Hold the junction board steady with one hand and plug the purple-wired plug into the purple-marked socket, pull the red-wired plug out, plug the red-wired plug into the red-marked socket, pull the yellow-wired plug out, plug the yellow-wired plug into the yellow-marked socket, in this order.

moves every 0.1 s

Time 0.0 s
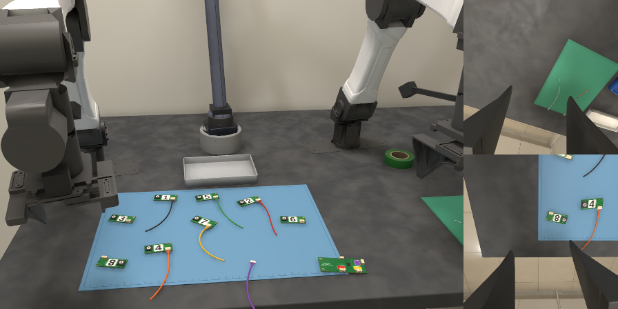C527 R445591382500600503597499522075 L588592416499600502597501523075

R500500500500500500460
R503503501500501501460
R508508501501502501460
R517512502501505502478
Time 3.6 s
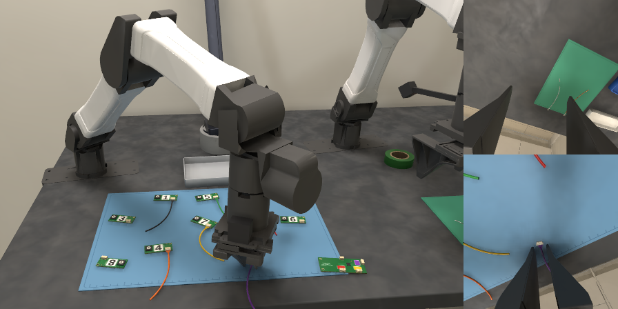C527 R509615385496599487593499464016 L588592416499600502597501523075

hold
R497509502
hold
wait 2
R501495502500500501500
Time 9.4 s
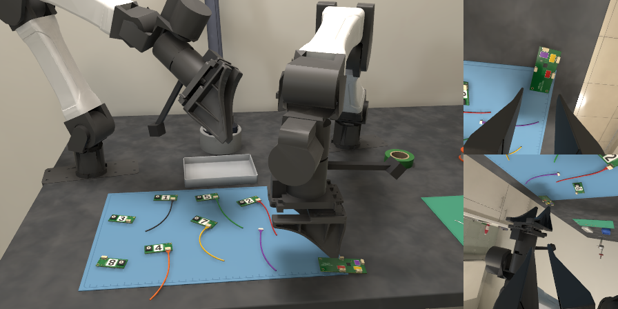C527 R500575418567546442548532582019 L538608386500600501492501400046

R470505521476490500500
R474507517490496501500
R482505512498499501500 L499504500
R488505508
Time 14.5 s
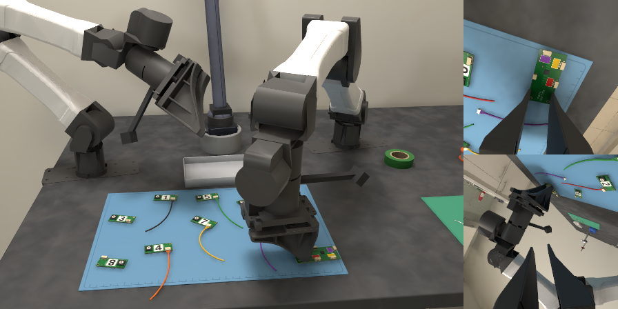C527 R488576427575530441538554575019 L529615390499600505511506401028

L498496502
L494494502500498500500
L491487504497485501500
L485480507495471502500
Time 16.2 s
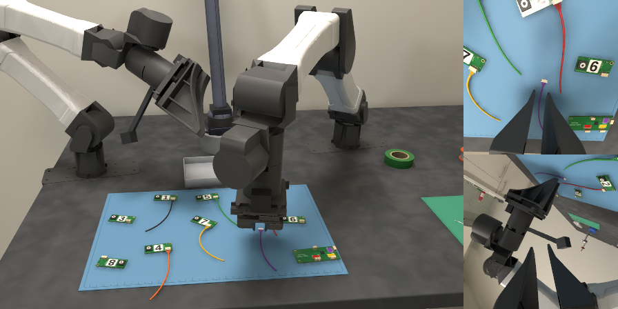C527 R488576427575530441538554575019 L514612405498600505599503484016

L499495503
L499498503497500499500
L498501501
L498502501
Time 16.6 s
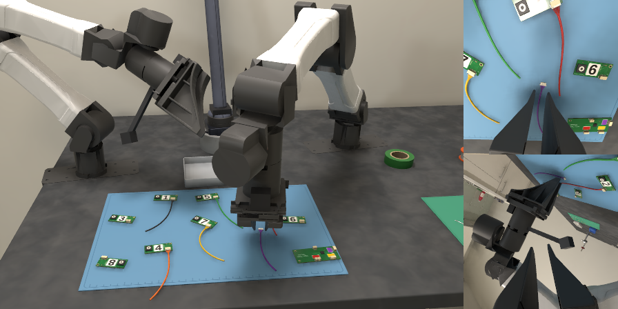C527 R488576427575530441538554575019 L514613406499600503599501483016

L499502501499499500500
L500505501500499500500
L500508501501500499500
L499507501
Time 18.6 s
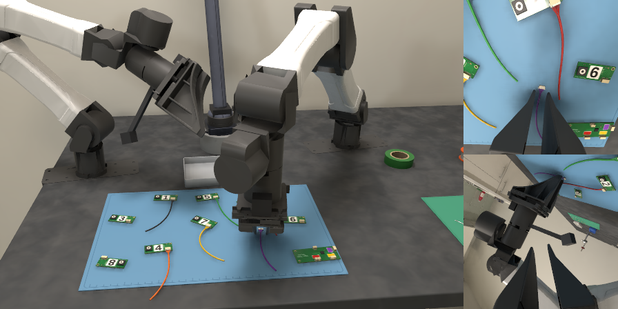C527 R488576427575530441538554575019 L515615406499600504599501484016

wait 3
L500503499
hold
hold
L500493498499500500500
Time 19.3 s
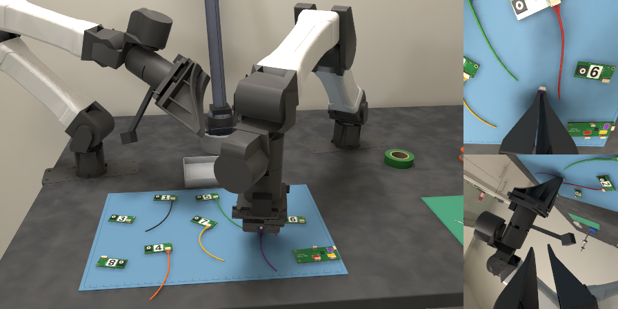C527 R488576427575530441538554575019 L515615406499600504599501484004

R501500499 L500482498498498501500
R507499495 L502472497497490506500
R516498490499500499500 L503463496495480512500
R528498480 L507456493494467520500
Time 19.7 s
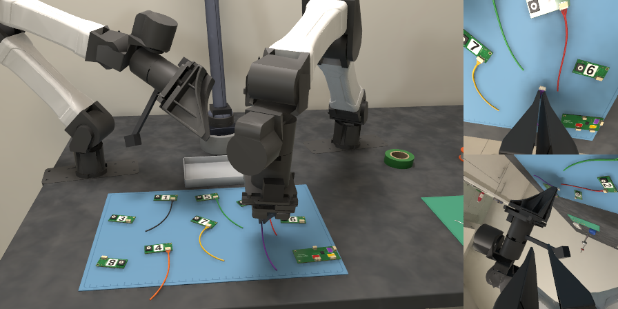C527 R491577425574530441538554575019 L515607405490600500600510500004

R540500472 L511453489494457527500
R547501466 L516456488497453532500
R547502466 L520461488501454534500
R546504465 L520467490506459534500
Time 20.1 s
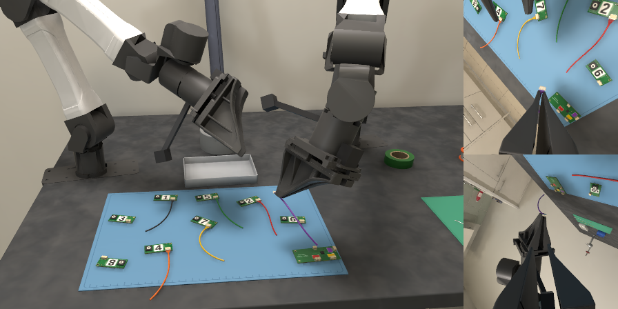C527 R507579413575529440539554575019 L521593400456588481571546553004

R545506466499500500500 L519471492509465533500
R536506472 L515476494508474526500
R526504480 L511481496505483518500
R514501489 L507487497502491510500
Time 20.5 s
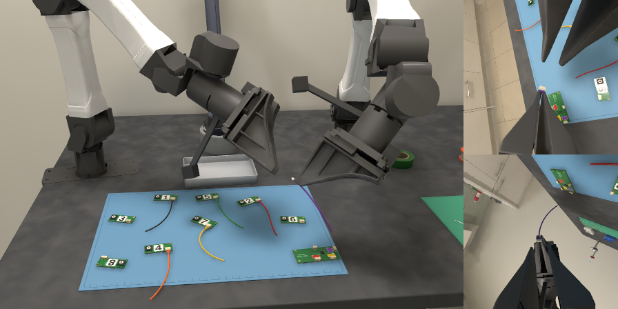C527 R518582405575529440538554575019 L526587397440576474538555574004

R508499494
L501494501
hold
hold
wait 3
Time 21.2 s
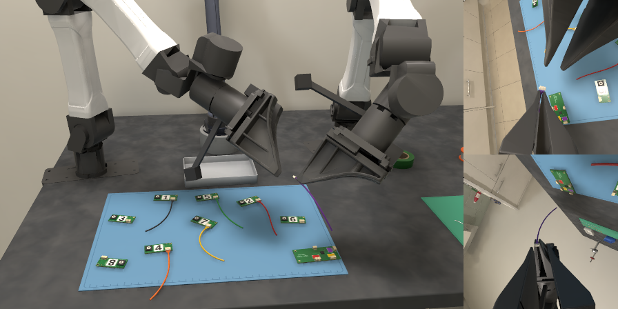C527 R519583404574530440538554575019 L527586397439574473534556576004

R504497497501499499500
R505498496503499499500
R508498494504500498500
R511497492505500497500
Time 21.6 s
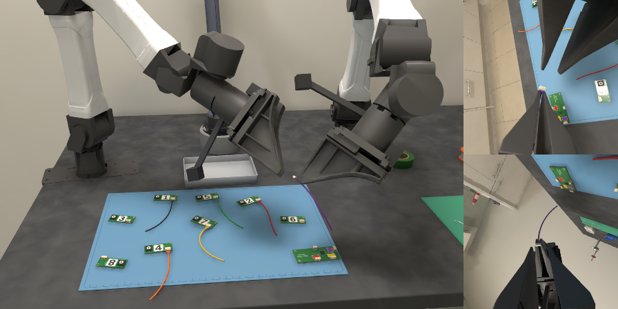C527 R520582403575530441539551576019 L527586397439574473534556576004

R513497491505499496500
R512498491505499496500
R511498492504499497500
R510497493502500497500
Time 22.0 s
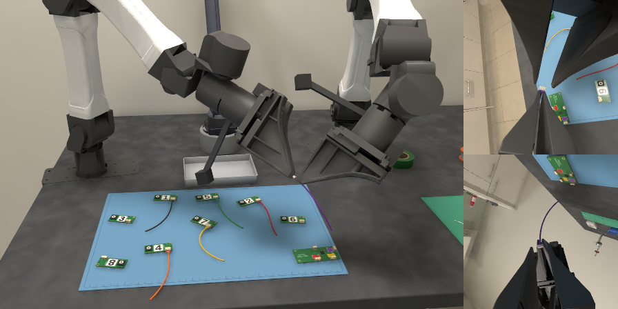C527 R524581400577530444540546579019 L527586397439574473534556576004

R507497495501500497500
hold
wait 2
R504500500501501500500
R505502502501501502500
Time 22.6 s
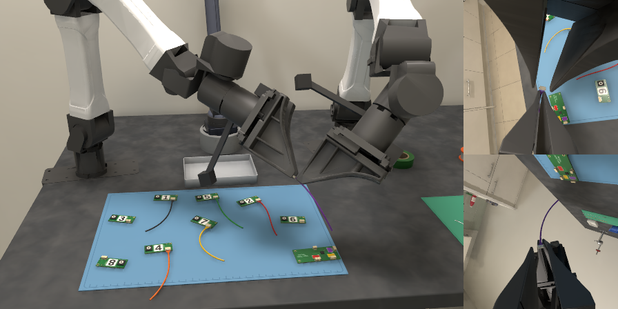C527 R525581400577529444541545580019 L527586397439574473534556576004

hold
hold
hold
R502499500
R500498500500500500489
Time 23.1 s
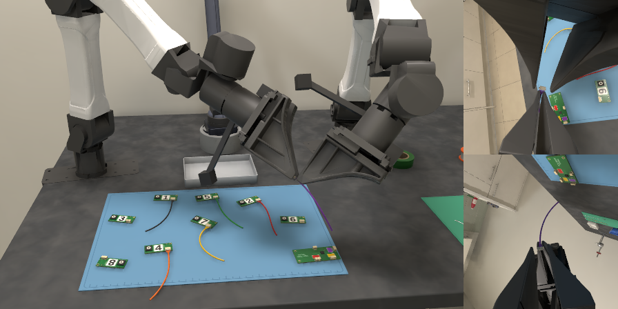C527 R525582400576531443541545579019 L527586397439574473534556576004

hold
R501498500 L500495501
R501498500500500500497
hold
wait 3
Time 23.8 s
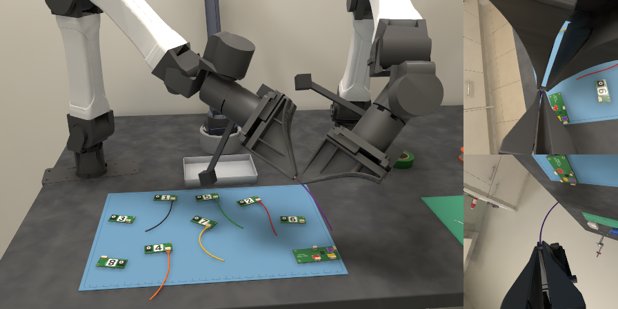C527 R525582400576531443541545579008 L527586397439574473534556576004

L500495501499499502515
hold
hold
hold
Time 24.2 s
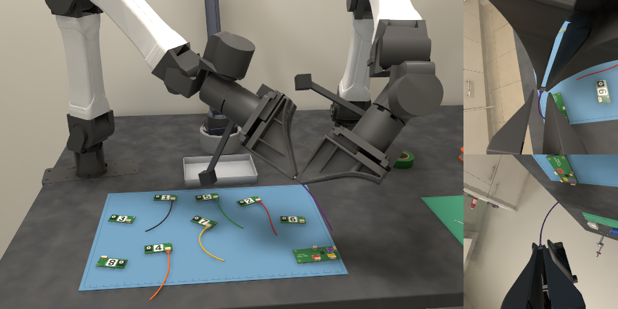C527 R525582400576531443541545579007 L527586397439574472534556576019

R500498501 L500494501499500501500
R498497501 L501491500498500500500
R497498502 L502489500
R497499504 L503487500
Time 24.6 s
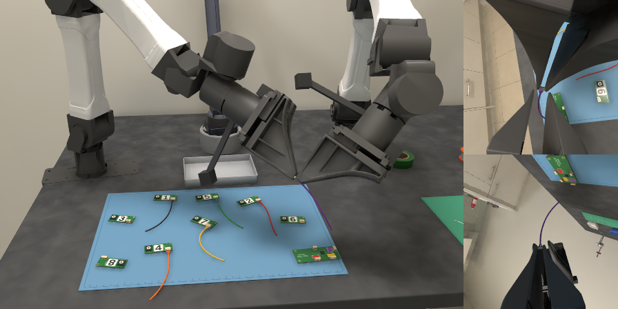C527 R525581400576531443541545579007 L527585397439574473534556576019

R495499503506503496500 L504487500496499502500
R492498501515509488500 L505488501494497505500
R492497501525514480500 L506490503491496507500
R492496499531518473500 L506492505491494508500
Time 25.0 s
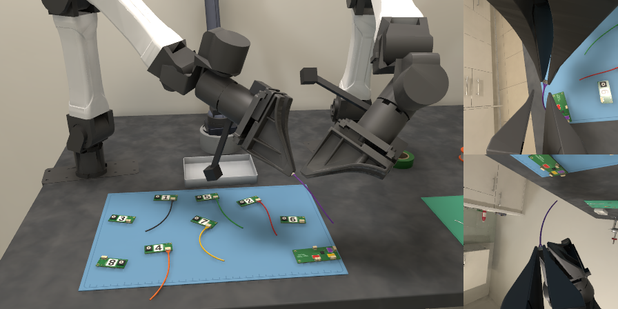C527 R524580400575529441556519581007 L528583398436569465528563573019

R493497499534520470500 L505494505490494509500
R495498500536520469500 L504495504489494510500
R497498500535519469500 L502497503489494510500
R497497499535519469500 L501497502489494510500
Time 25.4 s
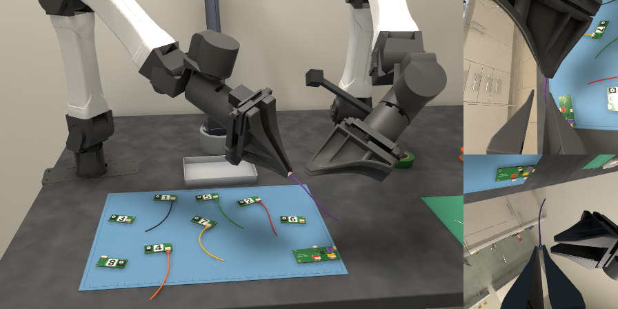C527 R523580400571529436570459559007 L530583398432556452515574566019

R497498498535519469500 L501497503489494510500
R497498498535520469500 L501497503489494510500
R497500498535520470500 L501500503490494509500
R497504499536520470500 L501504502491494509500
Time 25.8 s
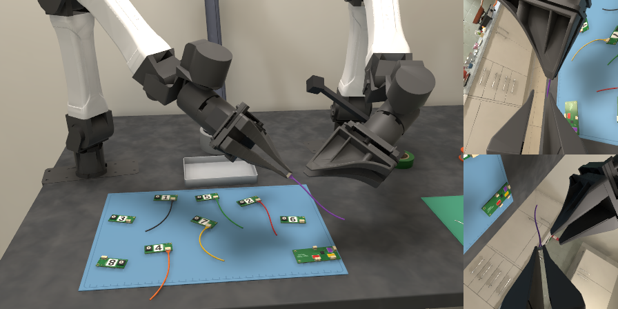C527 R523581400567533434554417513007 L530584399431542440501583556019

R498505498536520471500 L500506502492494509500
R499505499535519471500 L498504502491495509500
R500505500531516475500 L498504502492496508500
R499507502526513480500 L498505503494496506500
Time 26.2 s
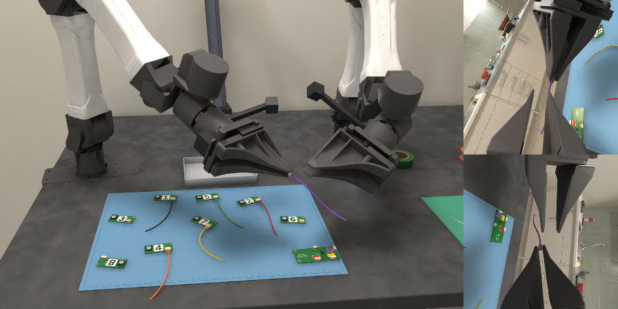C527 R523581401566537434522407470007 L529584399431528433490588546019

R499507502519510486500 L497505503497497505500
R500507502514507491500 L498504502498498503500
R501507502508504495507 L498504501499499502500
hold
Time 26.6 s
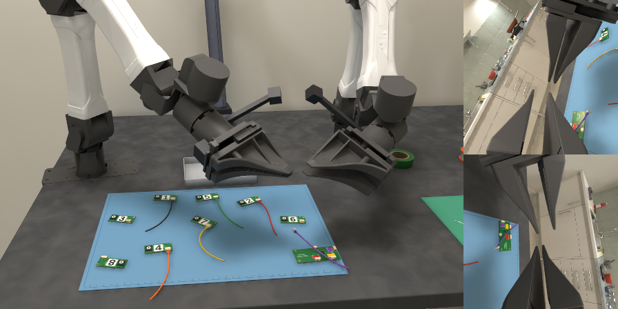C527 R523581401565539435504413451005 L529585400432521430485590542019

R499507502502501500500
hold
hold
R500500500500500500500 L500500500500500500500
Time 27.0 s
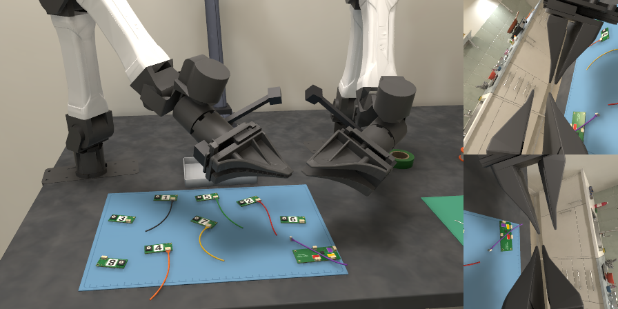C527 R523581401565539435504413451005 L529585400432521430485590541019

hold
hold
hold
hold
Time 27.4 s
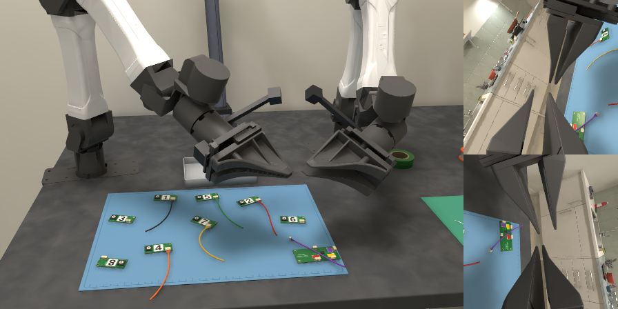C527 R523581401565539435504413451005 L529585400432521430485590541019

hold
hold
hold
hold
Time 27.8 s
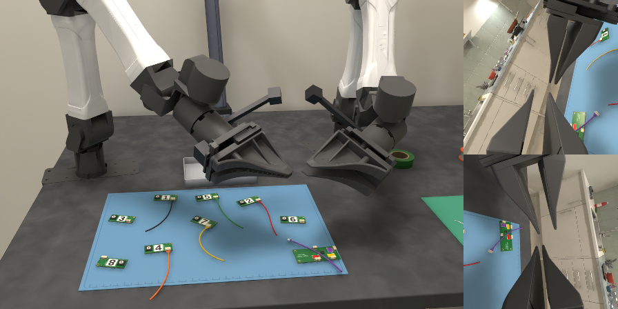C527 R523581401565539435504413451005 L529585400432521430485590541019

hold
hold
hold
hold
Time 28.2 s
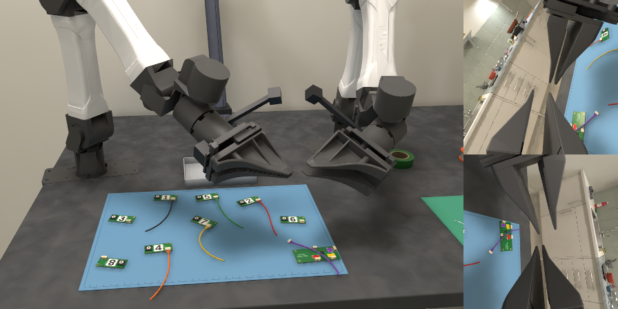C527 R523581401565539435504413451005 L529585400432521430485590541019

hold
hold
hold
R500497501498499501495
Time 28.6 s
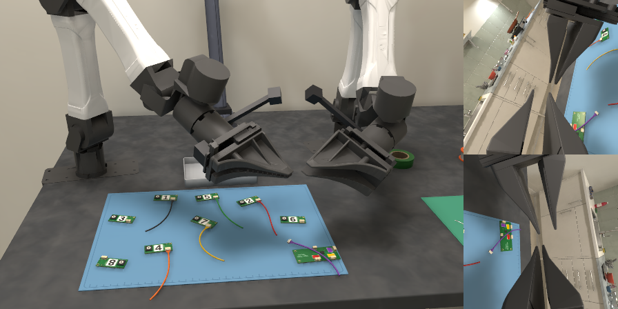C527 R523581401565539435504413451005 L529585400432521430485590541019

R500494501496497503500
R499493502494495506500
R498493504491493510500
R496491504487491513500
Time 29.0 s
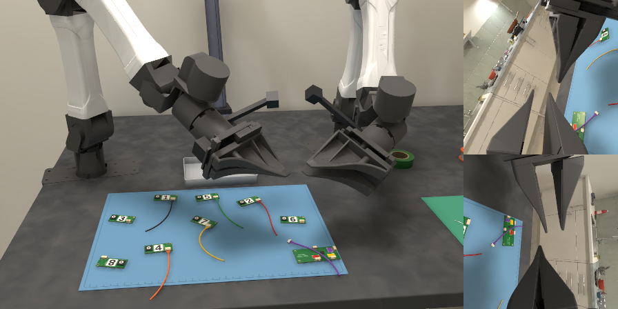C527 R522582402565542437517411459000 L529585400432521430485590541019

R495491506484489517500
R494492510480485521500
R493494513478482525500
R490496513474479530500
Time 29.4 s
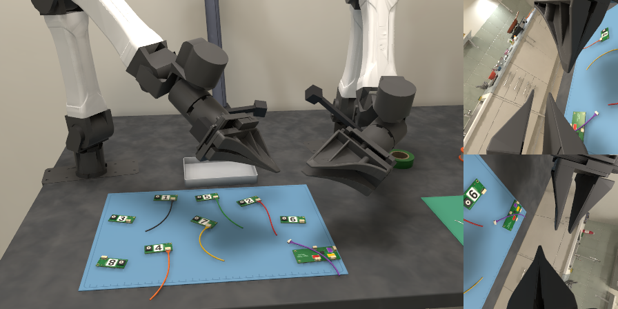C527 R519582406564546438549414487000 L529585400432521430485590541019

R488497513471476533500
R487498513470474535500
R486499512469472536500
R486499512470471536500
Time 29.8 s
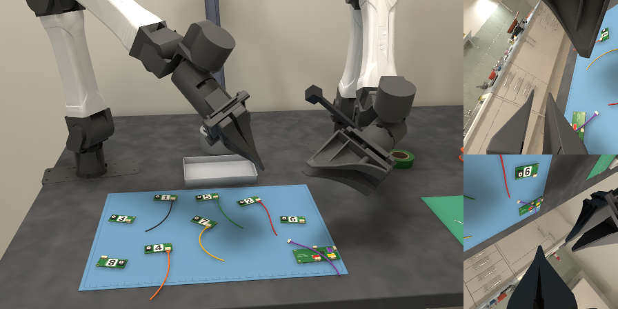C527 R515584410562552442577444531000 L529585400432521430485590541019

R485501511470469535500
R486502510470468535500
R487503510470467535500 L499500500500500499497
R485505511471465535500 L498501498502501495500
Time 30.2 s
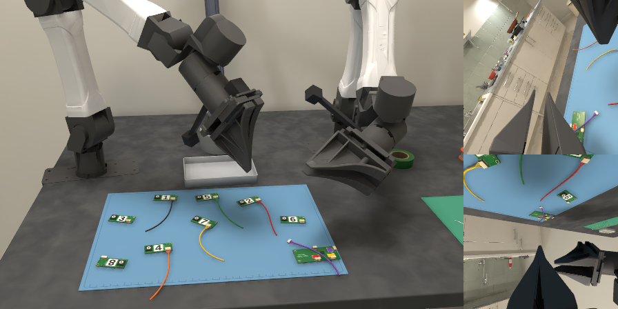C527 R508588415558561447563507577000 L529585400432522430486590542016

R483509513473464535500 L496503497506501490500
R482510512473463534500 L496507495512503480500
R482511512473462533500 L496513495519505471500
R482512511474461533500 L498523497526507464500
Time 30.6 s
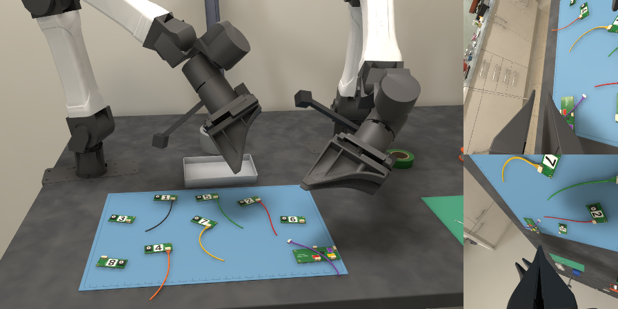C527 R504591419556567451516549586000 L528590398438547438506582557016

R482512511475460533500 L499531500532509460500
R484512510476460531500 L501536502535511459500
R486513509477461528500 L502536505536512460500
R493514503481466524500 L502533507535512463500
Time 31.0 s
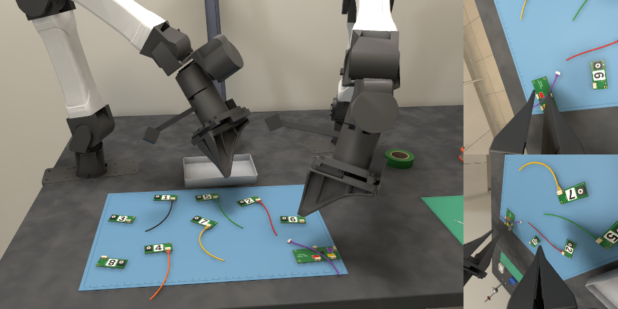C527 R499596423551575458447566553000 L529602398475595480550531581016

R501513497486474518500 L500527506531511468500
R510506494491484509500 L500521504523509477500
R513501493496493503500 L499515503514506486500
R510500493
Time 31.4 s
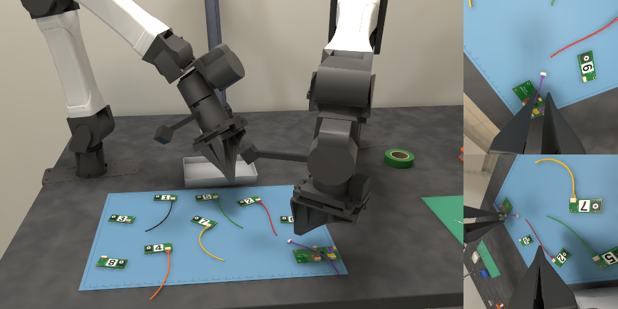C527 R501598421550576459431564535000 L529609399500600506561495579016

R510498494 L499506501
R508497496
R507497497 L499504500
hold
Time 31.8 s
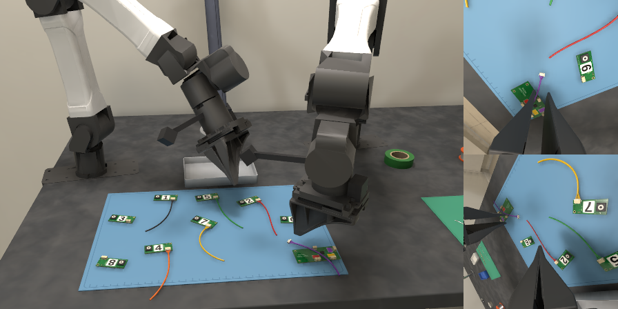C527 R502598420549577459431563536000 L529609399500600507561495579016

hold
hold
L498512502502501498500
L496519503503500498500
L495522504503500497500
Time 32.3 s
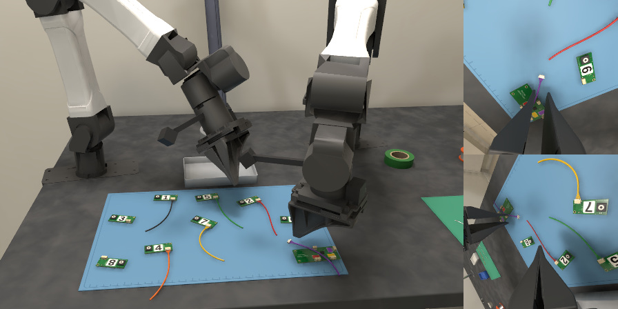C527 R502598420549577459431563536000 L528611399501600508561493579016

L495520504503501498500
L496517503
L498515502
L499512502
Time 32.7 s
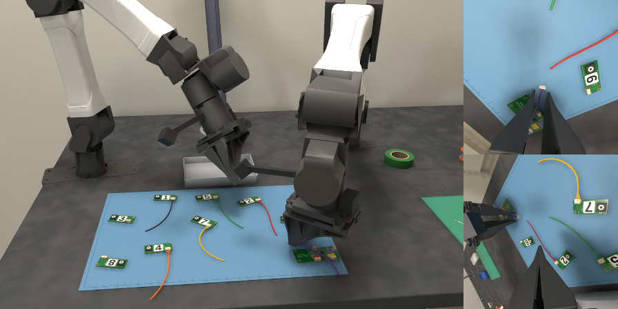C527 R502598420549577459431563536000 L527615400502600509562491578016

L500511502
L500511502501500498500
L500511502
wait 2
L502509501
L503507500501500498484
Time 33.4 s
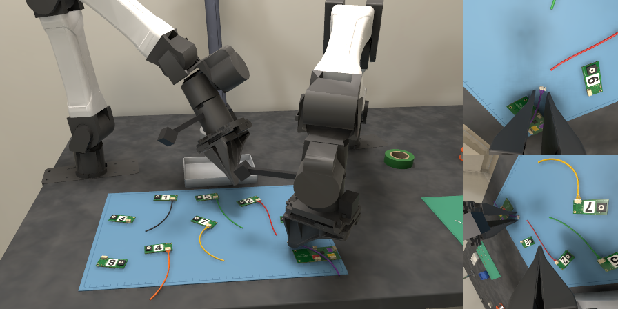C527 R502598420549577459431563536000 L527615400502600509561491578016

hold
hold
L501507500501500499500
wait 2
R510499494500500498500 L501493499499500499500
R517501488500501497500 L501478497498499500500
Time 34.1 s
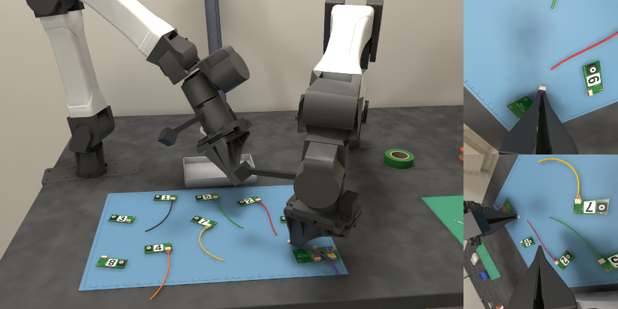C527 R503598419549577459431563536000 L528615400503600509561491579004

R530504478501502496500 L501461496497495501500
R541507470502503494500 L503448496496490502500
R548510466503504493500 L514440498494481503500
R549512465504505494500 L527441499492474504500
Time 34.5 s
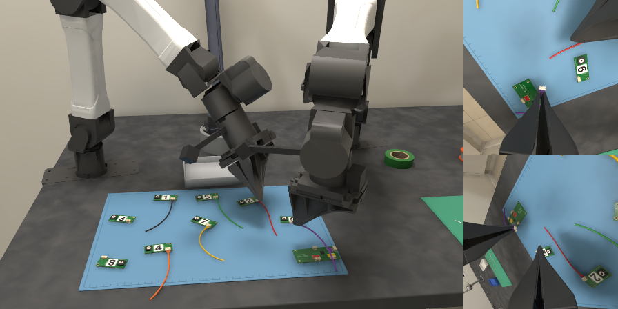C527 R515601410552575459436566540000 L529602399501600508552493585004

R550513465504505494500 L545455499495470503500
R548514466503504495500 L557479500500470502500
R537513473502502498500 L554509498504471502500
R524511482501500501500 L540532497505473502500
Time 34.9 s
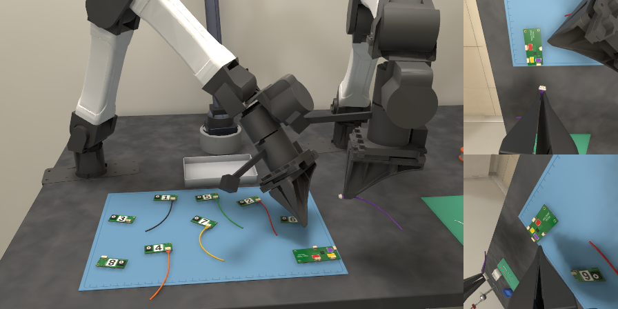C527 R530605400554573459442568545000 L545592397497600502522499598004

R512507490 L515547497504479501500
L495551498503486501500
L487542500502493501500
L488533501
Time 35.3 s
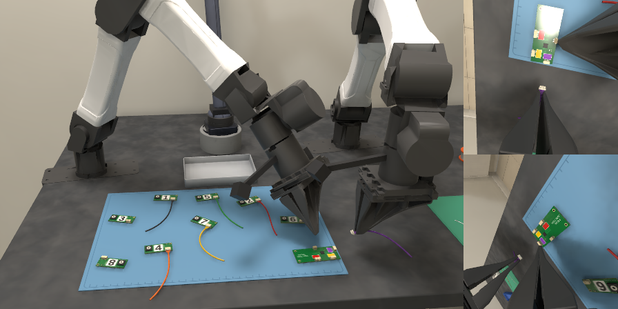C527 R535606396554574459442568545000 L550609396495600505497495600004

L493521502
hold
hold
L496508503
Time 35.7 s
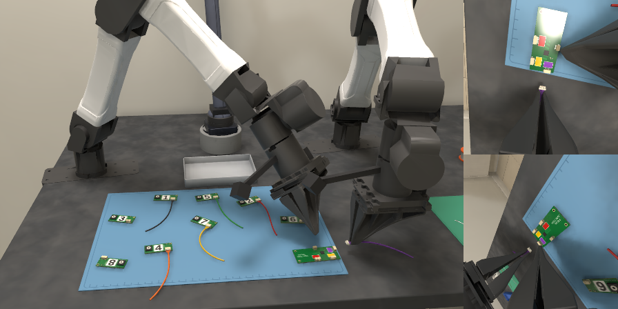C527 R535606396554574459442568545000 L549612396495600505497495600004

hold
hold
hold
R505505498500500500500 L496506501
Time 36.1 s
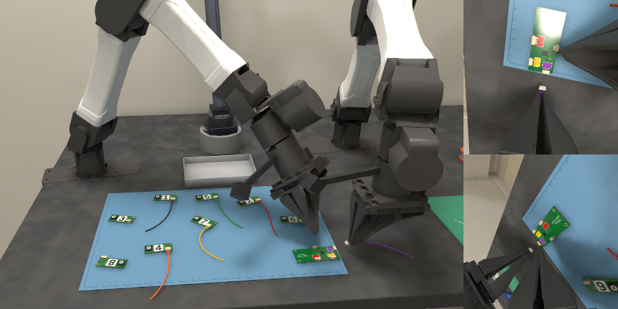C527 R535606396554574459442568545000 L549613396495600506497494600004

R509507497500501499500 L495506501
R511511495 L493507501
R512513493499502499500 L493509502501499502500
R511513493 L492510502
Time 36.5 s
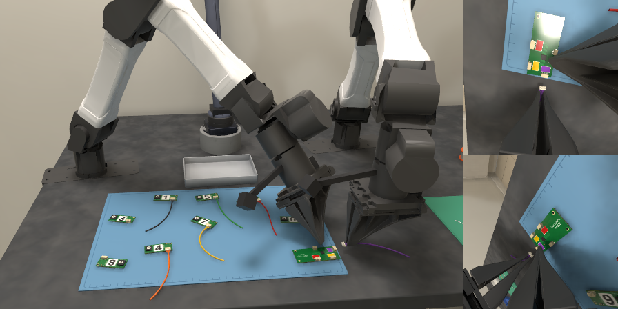C527 R537610396553574458442568545000 L548613396495600506497494600004

R508512495500501499500 L493510502502499502500
R499519502503500503500 L493508501
R491528509506499507500 L495508500
R484537514508499511500 L495507500
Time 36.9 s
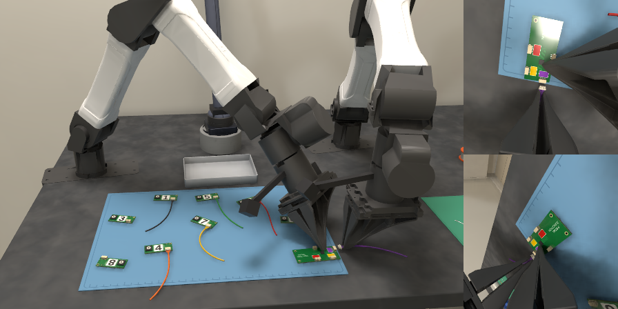C527 R538613396553574459442567546000 L546615397493600507496493600004

R477546516510500514500
R475547515510500514500
R475547515
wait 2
L496499499499499501500
L495495497497499501500
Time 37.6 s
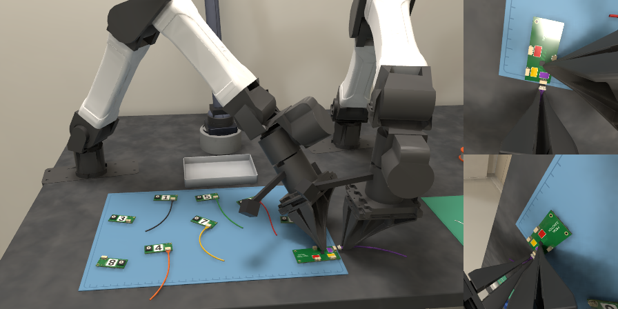C527 R538613396553574459441567546000 L546615396493600506496494600004

L494495496
L493497496498500502500
L492499497499500502500
L491502497499500502500
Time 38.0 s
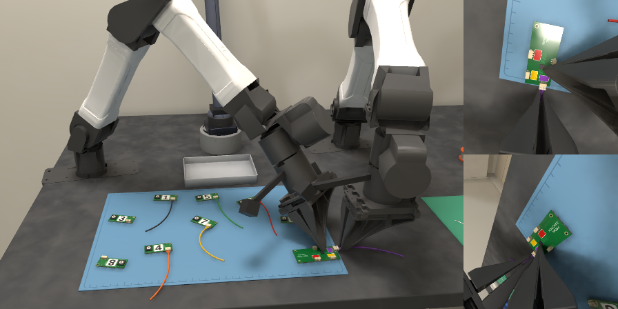C527 R538613396553574459441567546000 L545615396493600506495494600004

L491505499500500502500
L490506501501500503500
L489504499500501503500
L488500497498501504500
L486492495497501505500
L485485493495501506500
L483484491494501507500
L481485490
hold
L481485490
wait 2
R459571534519498523500 L473486490494502510500
R443594552527496530500 L464487490494502513500
R430608564533495536500 L450483488493504518500
R423616574537494539500 L436479486491505523500
R426617576538493538500 L423473485490507528500
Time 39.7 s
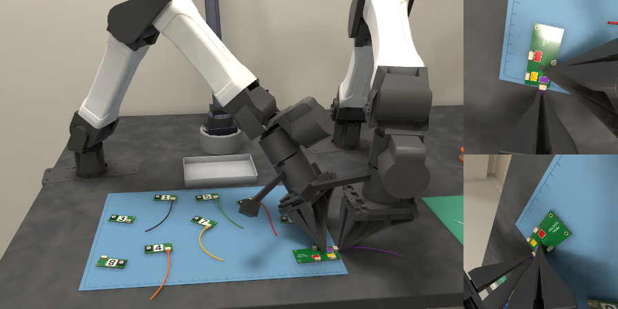C527 R538615397553575460440566546000 L544615396492600505495494600004

R432616577538492536500 L413469484489508533500
R436614578538491534500 L405464484488510536500
R439613579538491533500 L399461484488511538500
R440613579 L399461484
R438614578 L403462484488510537500
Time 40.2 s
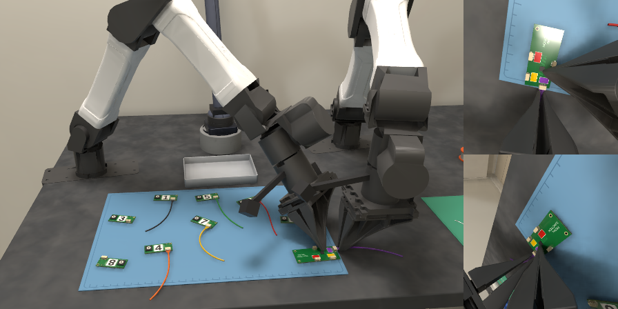C527 R538615397553575461440566546000 L543615396491599506495494600004

R430616576537492537500 L420468484489508531500
R423615572536495539500 L439476485491506523500
R427603557530498536500 L458483488493504516500
R436586540523500531500 L477489491495502509500
R452566528517500523500 L495495496498501503500
R468548520512500516500 L510499501500499498500
R471545520511500515500 L512499502501499497500
